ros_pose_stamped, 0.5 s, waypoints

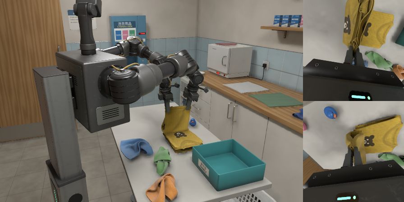R 652 28 996, -5 25 -97, -32 -92 -23, 6. L 530 69 997, 12 -1 -99, -30 -95 -3, 7. Base. Camera -311 -965 1533, 54 77 -34, 82 -58 -2
right_pose: {position: {x: 0.6520, y: 0.0283, z: 0.9961}, orientation: {x: -0.979, y: 0.156, z: 0.043, w: 0.123}}
right_gripper: {position: 0.0058}
left_pose: {position: {x: 0.5296, y: 0.0691, z: 0.9974}, orientation: {x: -0.986, y: 0.155, z: -0.062, w: 0.005}}
left_gripper: {position: 0.0070}
base: {forward: 0.0000, left: 0.0000, turn_left: 0.000}

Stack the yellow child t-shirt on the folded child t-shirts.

right_pose: {position: {x: 0.6273, y: -0.0605, z: 0.9208}, orientation: {x: -0.980, y: 0.157, z: 0.044, w: 0.113}}
right_gripper: {position: 0.0041}
left_pose: {position: {x: 0.5052, y: -0.0194, z: 0.9206}, orientation: {x: -0.985, y: 0.155, z: -0.065, w: 0.030}}
left_gripper: {position: 0.0038}
